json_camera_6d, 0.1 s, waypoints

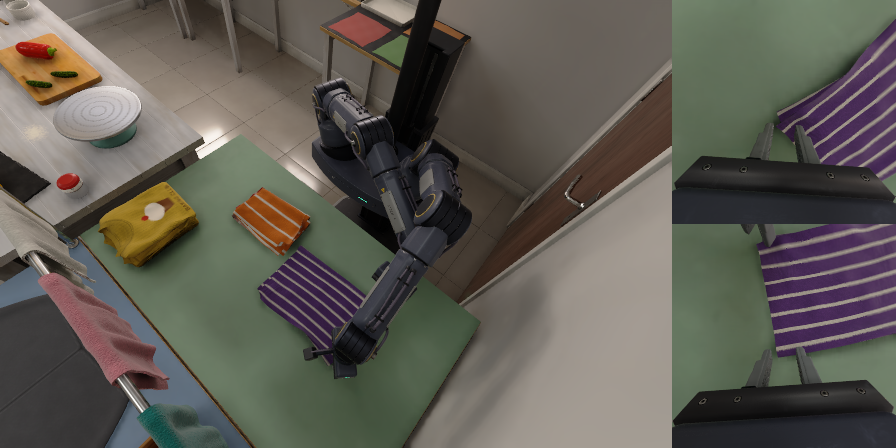R 126 225 927, -34 69 64, -69 -64 33, 34. L 1 356 846, -18 51 84, -7 -86 50, 30. Base. Camera 1747, 7 -51 -86
{"right": {"position": [0.126, 0.225, 0.927], "rotation": [-0.637, 0.333, -0.695, -0.693, -0.642, 0.328], "gripper": 0.034}, "left": {"position": [0.001, 0.356, 0.846], "rotation": [-0.982, -0.034, -0.188, -0.067, -0.861, 0.505], "gripper": 0.030}, "base": [0.000, 0.000, 0.000]}

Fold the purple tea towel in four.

{"right": {"position": [0.121, 0.240, 0.951], "rotation": [-0.643, 0.325, -0.694, -0.688, -0.643, 0.337], "gripper": 0.034}, "left": {"position": [-0.001, 0.367, 0.866], "rotation": [-0.983, -0.030, -0.181, -0.068, -0.857, 0.510], "gripper": 0.030}, "base": [0.000, 0.000, 0.001]}
